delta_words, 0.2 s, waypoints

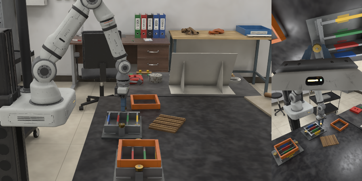R -60 650 1730, 0 100 0, -11 0 -99, 36. Base. Camera 719, 0 31 95, 100 -1 0

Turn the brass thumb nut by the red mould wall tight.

R right 0 ccw 28 B500500500
